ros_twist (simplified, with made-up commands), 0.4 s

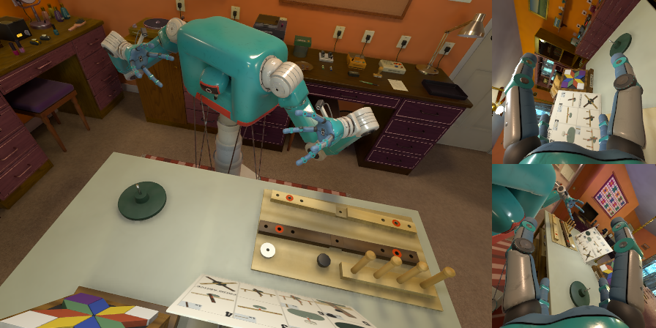R 305 -76 1115, -14 99 -7, 99 13 -8, 126, tips 0 -73 123, 72 0 123, 0 72 123, -72 0 123. L 236 482 1095, 89 -46 -8, -45 -82 -35, 126, tips 0 73 123, 73 0 123, 0 -73 123, -73 0 123. Base. Camera 730 682 1510, -55 -42 -72, -66 74 8

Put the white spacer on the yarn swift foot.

right_twist: {linear: {x: 0.000, y: 0.000, z: 0.000}, angular: {x: 0.00, y: 0.00, z: 0.00}}
right_gripper: {position: 0.126}
right_thumb: {thumb_x: 0.000, thumb_y: 0.000, thumb_z: 0.000}
right_index: {index_x: 0.000, index_y: 0.000, index_z: 0.000}
right_middle: {middle_x: 0.000, middle_y: 0.000, middle_z: 0.000}
right_ring: {ring_x: 0.000, ring_y: 0.000, ring_z: 0.000}
left_twist: {linear: {x: -0.001, y: 0.001, z: 0.000}, angular: {x: 0.00, y: 0.00, z: 0.00}}
left_gripper: {position: 0.126}
left_thumb: {thumb_x: 0.000, thumb_y: 0.000, thumb_z: 0.000}
left_index: {index_x: 0.000, index_y: 0.000, index_z: 0.000}
left_middle: {middle_x: 0.000, middle_y: 0.000, middle_z: 0.000}
left_ring: {ring_x: 0.000, ring_y: 0.000, ring_z: 0.000}
cmd_vel: {linear: {x: 0.127, y: -0.008}, angular: {z: 0.475}}
